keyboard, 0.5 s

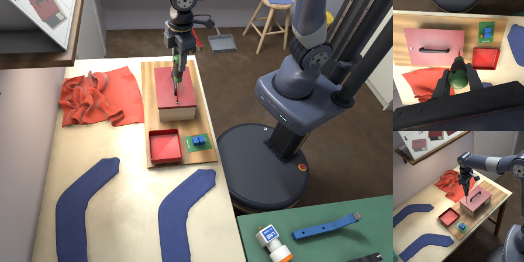R -11 560 685, 0 100 1, 48 1 -88, 32. Base. Camera 843, 6 80 60, 100 -8 0

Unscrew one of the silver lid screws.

> a3 f3 s2 q54 x32
